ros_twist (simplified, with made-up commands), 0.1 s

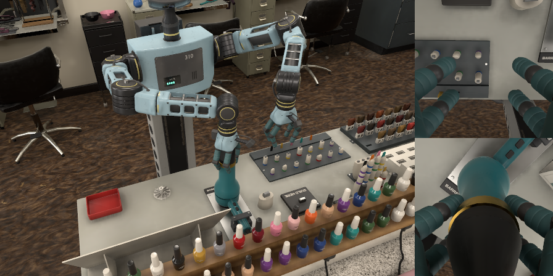R 515 -7 195, 0 0 -100, 60 -80 0, 35, tips 20 -25 130, 19 26 131, -19 26 131, -19 -26 130. L 520 205 226, 0 0 -100, -10 -100 0, 52, tips 19 34 131, 19 -34 131, -19 -34 131, -19 34 131. Base. Camera 1233 -399 929, -72 33 -61, 44 90 -4

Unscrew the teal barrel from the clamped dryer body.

right_twist: {linear: {x: 0.000, y: 0.000, z: 0.000}, angular: {x: 0.00, y: 0.01, z: 1.93}}
right_gripper: {position: 0.021}
right_thumb: {thumb_x: 0.000, thumb_y: 0.000, thumb_z: 0.000}
right_index: {index_x: 0.000, index_y: 0.000, index_z: 0.000}
right_middle: {middle_x: 0.000, middle_y: 0.000, middle_z: 0.000}
right_ring: {ring_x: 0.000, ring_y: 0.000, ring_z: 0.000}
left_twist: {linear: {x: 0.000, y: 0.000, z: 0.000}, angular: {x: 0.00, y: 0.00, z: 0.00}}
left_gripper: {position: 0.052}
left_thumb: {thumb_x: 0.000, thumb_y: 0.000, thumb_z: 0.000}
left_index: {index_x: 0.000, index_y: 0.000, index_z: 0.000}
left_middle: {middle_x: 0.000, middle_y: 0.000, middle_z: 0.000}
left_ring: {ring_x: 0.000, ring_y: 0.000, ring_z: 0.000}
cmd_vel: {linear: {x: 0.000, y: 0.000}, angular: {z: 0.00}}
